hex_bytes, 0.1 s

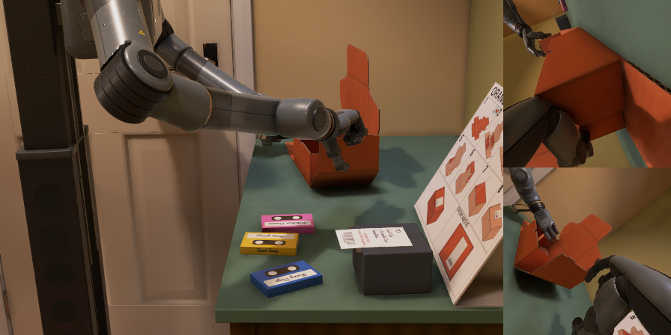R 186 415 1369, 42 84 34, 37 -50 78, 40, tips 17 7 117, 27 85 118, 6 44 75, -13 40 66. L 204 476 1742, 94 29 17, -21 10 97, 0, tips 15 -37 108, 24 -50 108, 6 -45 64, -14 -43 56. Base. Camera 544, -1 31 95, 100 4 0

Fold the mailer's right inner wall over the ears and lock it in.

80080080080080080078C8007B383280D85A8338008268CD8007E689A800800800800800800FFF800800800800800800800800800800800800800800800
